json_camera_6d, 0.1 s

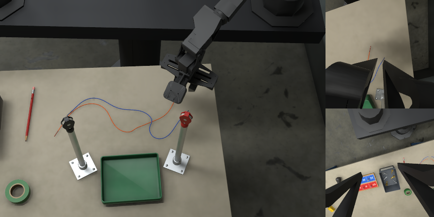R -531 -292 1043, -6 40 91, 100 -1 6, 66. L 68 -57 1246, -2 44 90, 89 41 -18, 11. Camera 1178, 4 -45 -89
{"right": {"position": [-0.531, -0.292, 1.043], "rotation": [-0.035, -0.916, 0.399, 0.998, -0.010, 0.065], "gripper": 0.066}, "left": {"position": [0.068, -0.057, 1.246], "rotation": [0.452, -0.797, 0.401, 0.892, 0.414, -0.182], "gripper": 0.011}}

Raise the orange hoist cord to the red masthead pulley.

{"right": {"position": [-0.531, -0.292, 1.043], "rotation": [-0.034, -0.916, 0.400, 0.998, -0.008, 0.067], "gripper": 0.066}, "left": {"position": [0.044, -0.036, 1.268], "rotation": [0.473, -0.789, 0.393, 0.881, 0.433, -0.191], "gripper": 0.011}}
